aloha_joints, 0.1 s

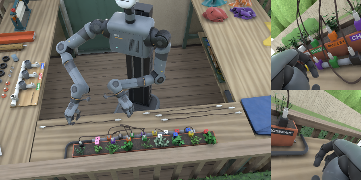R joints 37 57 -62 104 11 -55 95, 641 -193 75, 23 15 -96, 94 -29 18, 8, tips 17 29 107, 26 64 108, 6 44 75, -13 41 66. L joints 12 6 -46 100 -43 -113 94, 488 120 84, 19 21 -96, -47 -84 -28, 5, tips 17 -31 108, 25 -62 109, 6 -44 75, -13 -40 67. Torso joints 734. Base. Camera 1218 467 1412, -56 -22 -80, -33 94 -3
[0.203, 0.102, -0.797, 1.754, -0.750, -1.967, 1.644, 0.05, 0.017, -0.031, 0.108, 0.025, -0.062, 0.109, 0.006, -0.044, 0.075, -0.013, -0.040, 0.067, 0.637, 0.998, -1.075, 1.809, 0.195, -0.962, 1.654, 0.08, 0.017, 0.029, 0.107, 0.026, 0.064, 0.108, 0.006, 0.044, 0.075, -0.013, 0.041, 0.066, 0.734, 0.000, 0.000, 0.000]

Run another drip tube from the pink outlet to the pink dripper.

[0.265, 0.067, -0.828, 1.667, -0.726, -1.990, 1.565, 0.05, 0.018, -0.031, 0.108, 0.025, -0.062, 0.109, 0.006, -0.045, 0.075, -0.013, -0.040, 0.067, 0.679, 1.062, -1.109, 1.744, 0.224, -0.904, 1.525, 0.08, 0.018, 0.030, 0.107, 0.026, 0.065, 0.108, 0.006, 0.044, 0.075, -0.013, 0.041, 0.067, 0.734, 0.000, 0.000, 0.000]
